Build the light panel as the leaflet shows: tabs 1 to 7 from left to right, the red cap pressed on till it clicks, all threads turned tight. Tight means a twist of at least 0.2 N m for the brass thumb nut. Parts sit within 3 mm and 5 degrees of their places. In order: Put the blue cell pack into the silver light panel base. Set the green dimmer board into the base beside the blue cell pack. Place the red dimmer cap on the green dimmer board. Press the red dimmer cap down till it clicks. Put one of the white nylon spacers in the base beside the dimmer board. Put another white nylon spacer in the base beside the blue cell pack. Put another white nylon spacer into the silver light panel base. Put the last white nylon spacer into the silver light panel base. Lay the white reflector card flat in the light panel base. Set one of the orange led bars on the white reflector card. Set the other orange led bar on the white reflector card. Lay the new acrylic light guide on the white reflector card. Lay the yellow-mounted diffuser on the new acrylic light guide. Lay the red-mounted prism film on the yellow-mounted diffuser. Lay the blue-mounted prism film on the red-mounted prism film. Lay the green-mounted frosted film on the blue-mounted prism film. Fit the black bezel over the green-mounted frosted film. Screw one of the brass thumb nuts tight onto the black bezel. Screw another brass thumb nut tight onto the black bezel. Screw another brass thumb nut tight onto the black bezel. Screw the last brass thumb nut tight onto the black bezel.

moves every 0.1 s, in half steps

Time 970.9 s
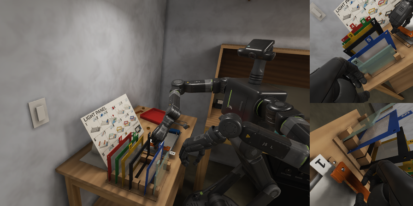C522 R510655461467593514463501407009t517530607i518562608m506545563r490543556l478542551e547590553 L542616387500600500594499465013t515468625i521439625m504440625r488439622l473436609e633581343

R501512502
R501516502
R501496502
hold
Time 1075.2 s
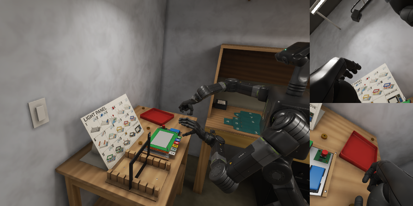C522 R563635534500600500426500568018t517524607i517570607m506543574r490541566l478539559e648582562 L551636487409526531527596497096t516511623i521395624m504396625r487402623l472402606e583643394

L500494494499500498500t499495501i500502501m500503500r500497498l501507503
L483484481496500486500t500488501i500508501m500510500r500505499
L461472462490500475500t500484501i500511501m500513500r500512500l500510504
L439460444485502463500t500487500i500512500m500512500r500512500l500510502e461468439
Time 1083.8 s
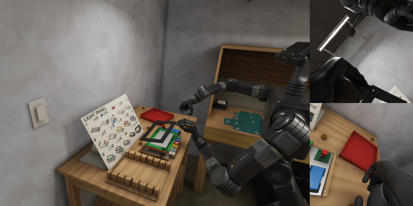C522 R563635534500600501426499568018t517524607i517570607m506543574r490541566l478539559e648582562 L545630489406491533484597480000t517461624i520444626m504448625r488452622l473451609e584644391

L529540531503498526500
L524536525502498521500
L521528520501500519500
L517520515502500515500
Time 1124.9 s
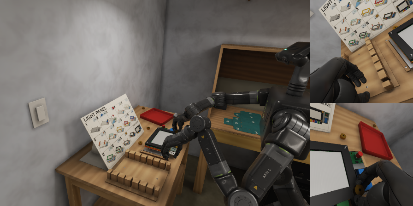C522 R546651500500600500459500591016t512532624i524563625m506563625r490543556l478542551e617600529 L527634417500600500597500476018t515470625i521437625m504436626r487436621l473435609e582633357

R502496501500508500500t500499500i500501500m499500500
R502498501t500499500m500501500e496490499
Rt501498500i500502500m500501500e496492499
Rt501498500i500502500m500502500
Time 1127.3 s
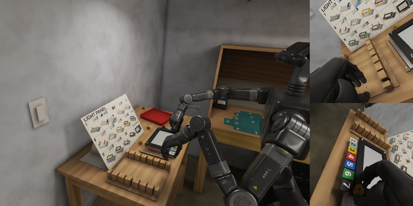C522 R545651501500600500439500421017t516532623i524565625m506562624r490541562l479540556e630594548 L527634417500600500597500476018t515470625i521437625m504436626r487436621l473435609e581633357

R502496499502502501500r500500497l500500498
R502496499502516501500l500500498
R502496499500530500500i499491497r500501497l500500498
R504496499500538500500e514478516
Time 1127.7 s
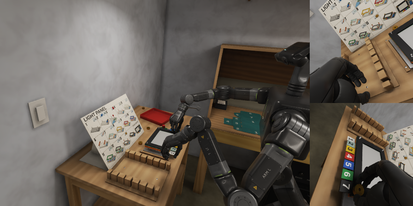C522 R545651501500600500432500427017t514531623i524565625m506562624r490541559l479540554e631593549 L527634417500600500597500476018t515470625i521437625m504436626r487436621l473435609e581633357

R504496501500540500500r500501498l500501498
R502496501500542500500
R502496501500542500500t504515496r499501498
R504496501500542500500
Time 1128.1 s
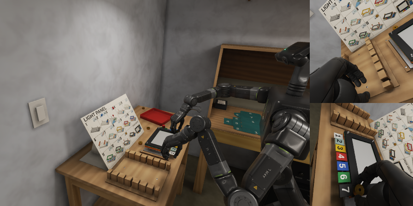C522 R545651501501600500415501448017t512532623i524564625m506563624r490542557l478541552e633590551 L527634417500600500597500476018t515470625i521437625m504436626r487436621l473435609e582633357

R504496499500542500500t506515495i498492498r500501499l500501499
R502496499500542500500
R502496499500542500500
R502496499499542502500t505518494i498489497m500493497
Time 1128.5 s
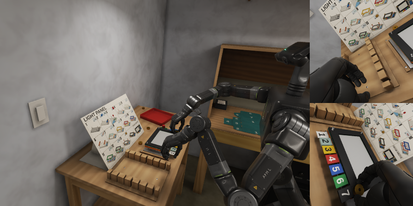C522 R546651501501600500404501473017t513532623i524564625m506562624r490543556l478542551e633589551 L527634417500600500597500476018t515470625i521437625m504436626r487436621l473435609e582633357

R502498499499542502500t506521493m500492497e491498493
R502496499500542500500t506518494m500493497
R502496499500542500500t506521493i498488496m500492497
R502496499500542500500t506523491i498487495m500491496
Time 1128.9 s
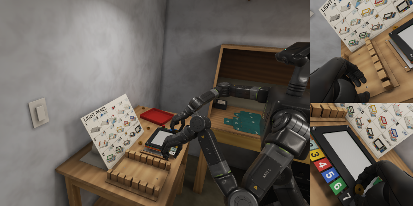C522 R546651501500600500400500501017t513532623i524564625m506562624r490543556l478542551e631589550 L527634417500600500597500476018t515470625i521437625m504436626r487436621l473435609e581633357

R502496499500542500500
R502496499500542500500t507523491
R502496499500544500500
R501496498500550500500
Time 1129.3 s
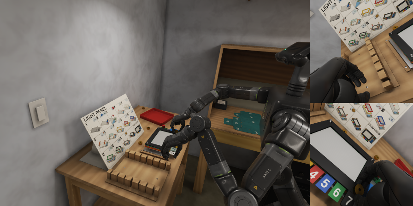C522 R546651501500600500404500529016t513532623i524564625m507562624r490543556l478542551e628591547 L527634417500600500597500476018t515470625i521437625m504436626r487436621l473435609e581633357

R501496498500558500500e468504466
R501496498500562500500
R501496498500560500500
R501496498500548500500t509523491
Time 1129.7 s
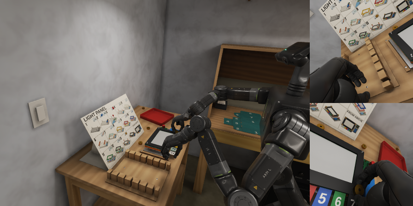C522 R546651501500600500422500563016t512532623i524563625m507562624r490543556l478542551e622593540 L527634417500600500597500476018t515470625i521437625m504436626r487436621l473435609e581633357

R502496499500532500500
R502496499501524498500
R501496498501522498500
R501496498500522500500t510523491i497487496
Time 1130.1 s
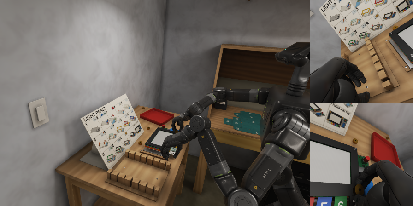C522 R546651501500600501436500577016t512532623i524563625m507563624r490543556l478542551e619594536 L527634417500600500597500476018t515470625i521437625m504436626r487436621l473435609e581633357

R501496498500524500500
R501496498498536499500e481500472
R501496498498546499500t508518494i498490497m499493498
R501496498500538500500t503506498i500497499m500498499
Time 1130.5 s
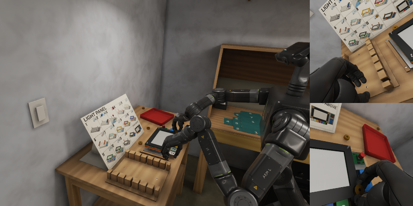C522 R546651501500600500454500589016t513532623i523564625m506563625r490543556l478542551e616595531 L527634417500600500597500476018t515470625i521437625m504436626r487436621l473435609e581633357

Rt500499500i500501500m500501500
Rt501499500
Rt501498500i500502500m500501500
R504498501t501498500i500502500m500501500
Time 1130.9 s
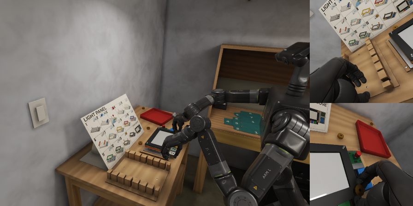C522 R545650500500600501462499592022t512529623i524566625m506566625r490543556l478542551e615595529 L527634417500600500597500476018t515470625i521437625m504436626r487436621l473435609e581633357

Rt501495500i500505500m500504499r500499501l500499501
Rt502495500i500504500m500505499r500497503
R504500501500492500500t502496501i500502500m500504500r500498506l501498505
R503500503500454500500t502498501m500501501l501499504
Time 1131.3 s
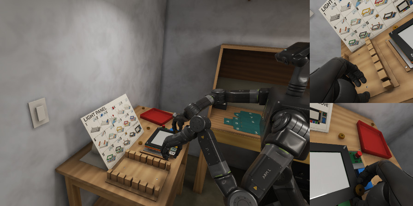C522 R545650500500600500460500592031t513525624i524570625m506570624r490540559l478540553e615595529 L527634417500600500597500476018t515470625i521437625m504436626r487436621l473435609e581633357

R503498505498410499500r500500503e543480570
R505496505498382499500r500500502l500499504
R505496504500376500500r500500502l500499504
R506498502500376500500r500500502e562478569
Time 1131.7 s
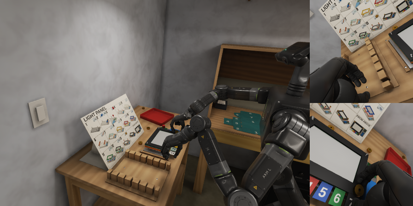C522 R546651501501600501407501537031t514524624i524569625m506570625r490540563l478539559e625592544 L527634417500600500597500476018t515470625i521437625m504436626r487436621l473435609e581633357

R504498501500378500500r500500502e548468553
R502496501498394501500r500500502e532464536
R499498502498410501500
R499496502498422501500t500501500m500499500
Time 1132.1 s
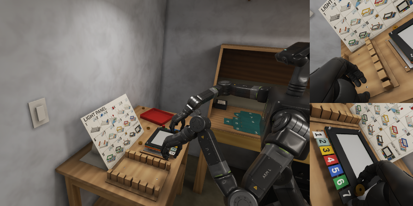C522 R546651501501600501405501470031t515524624i524569625m506569625r490540565l478539559e632586551 L527634417500600500597500476018t515470625i521437625m504436626r487436621l473435609e581633357

R499496504498424501500t500507500i500495500m500494500
R501496502499424502500t500510500i500490500m500495500
R499496502500424500500t500505500m500495500
R502498501500434500500t500504500i500501500m500495500e486542477
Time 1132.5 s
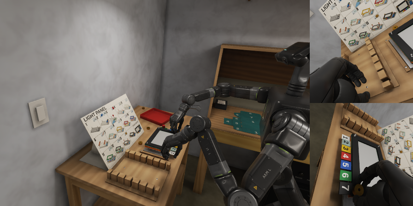C522 R545650501501600501430501429020t515530625i525565626m506564625r490540566l478539559e631589550 L527634417500600500597500476018t515470625i521437625m504436626r487436621l473435609e581633357

R502498501499458502500t500504499i499496499m500499500
R504498501499484502500t501515496i498492498m500496498r500500498l501500499
R504498499t501521493i498488497m499493496r500500497l501500497
Rt501522492i498487496m499491496
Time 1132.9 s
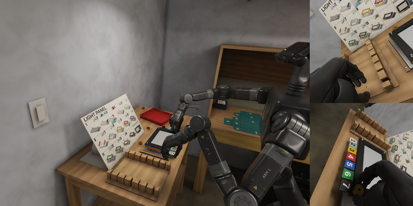C522 R545650501500600500439500421017t516531625i524564626m506563625r490540563l479539557e630593548 L527634417500600500597500476018t515470625i521437625m504436626r487436621l473435609e581633357

Rt501525490i498486495m500490495r500500497l501500497
R502498499500512500500t501525490i498485495m500490496r500500497l501501497
R502498499500528500500t501526490
R504496499500538500500m500490496r500500497l500500498
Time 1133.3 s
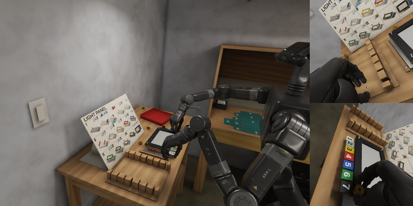C522 R545651501500600500430500428016t514532624i524563626m505562625r491540560l480540554e631592549 L527634417500600500597500476018t515470625i521437625m504436626r487436621l473435609e581633357

R504496501500540500500l500500498
R502498501500540500500t503520493i498489497m500492497r499501497l500500498
R502498501500542500500t505516495i498491497m500493497l500501498
R502498501500542500500i498492497
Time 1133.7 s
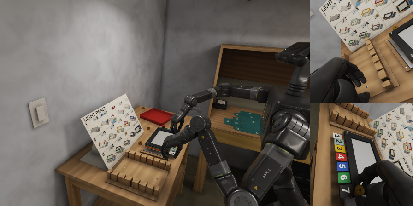C522 R546651501501600500415501447016t510532624i525562626m506563625r490541557l479540552e633589551 L527634417500600500597500476018t515470625i521437625m504436626r487436621l473435609e581633357

R502498501500542500500t508517494m500492497r500501499l500501499
R502498501500542500500t509519494i497490497r500502499
R502496501500542500500t510522492i497488496m500490496l500501499
R504496499500542500500t510523492i497487496
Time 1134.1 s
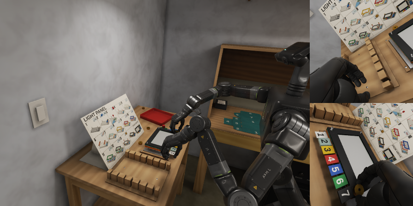C522 R545651501501600500403501475015t510533624i525563625m507563625r490542556l478541551e633588552 L527634417500600500597500476018t515470625i521437625m504436626r487436621l473435609e581633357

R504496499500542500500t511522492m499490496e491498493
R503496497499534502500
R502496499500524500500
R502496499500518500500t513521492i497488496
